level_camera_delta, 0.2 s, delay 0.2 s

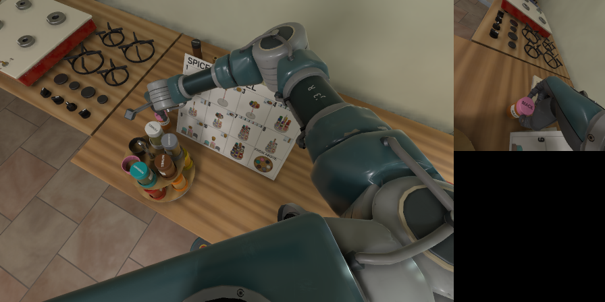R -245 645 440, -1 100 0, -60 -1 80, 26, tips 15 17 125, 15 74 126, 7 43 74, -10 40 66, -21 39 60. Base. Head -17 66. Camera 733, 0 91 41, 100 0 0

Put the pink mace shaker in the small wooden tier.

R500500500500500500482t501518497i502482496m500500497r500500497l500500497 B500500500 E501500
